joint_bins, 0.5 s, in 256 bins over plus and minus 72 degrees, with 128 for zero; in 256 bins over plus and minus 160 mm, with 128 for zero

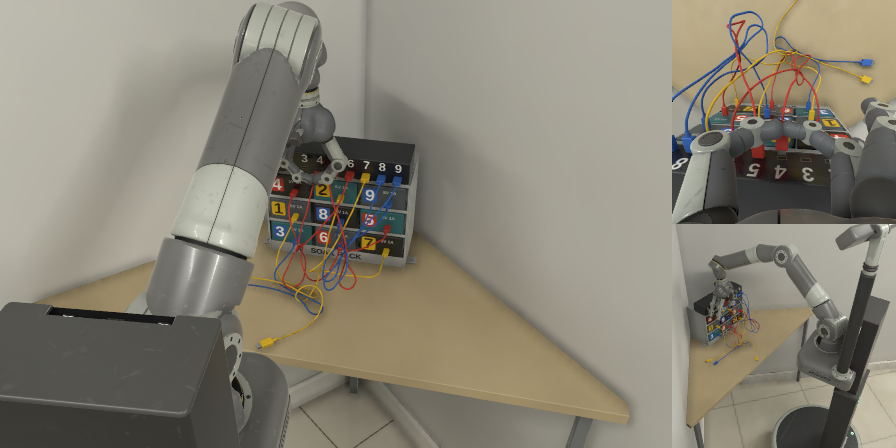R joints 16 47 22 73 -45 82 -96, 703 -53 242, -8 -8 -99, 14 99 -9, 0, tips 0 -12 158, 30 104 172, 0 7 160, -30 105 171. Torso joints 812. Base. Camera -419 -239 955, 80 10 -59, 12 -99 -1

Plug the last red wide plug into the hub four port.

127 130 128 125 127 129 126 0 128 131 126 128 124 130 128 126 126 128 123 130 128 128 128 128
